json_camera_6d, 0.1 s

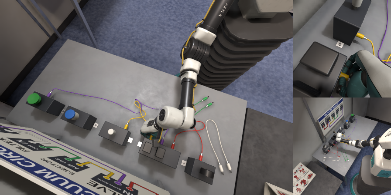R 25 203 658, 19 71 68, -89 -17 43, 0, tips 16 36 105, 18 58 108, 7 45 62, -10 43 56, -22 42 51. Base. Camera 718, 0 -35 -94
{"arm": {"position": [0.025, 0.203, 0.658], "rotation": [-0.425, 0.680, -0.598, -0.885, -0.174, 0.431], "gripper": 0.000, "thumb": [0.016, 0.036, 0.105], "index": [0.018, 0.058, 0.108], "middle": [0.007, 0.045, 0.062], "ring": [-0.010, 0.043, 0.056], "little": [-0.022, 0.042, 0.051]}, "base": [0.000, 0.000, 0.000]}

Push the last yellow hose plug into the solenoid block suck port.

{"arm": {"position": [0.026, 0.199, 0.661], "rotation": [-0.419, 0.682, -0.599, -0.887, -0.169, 0.429], "gripper": 0.000, "thumb": [0.021, 0.059, 0.090], "index": [0.024, 0.034, 0.090], "middle": [0.007, 0.045, 0.062], "ring": [-0.010, 0.043, 0.056], "little": [-0.022, 0.042, 0.051]}, "base": [0.000, 0.000, 0.001]}
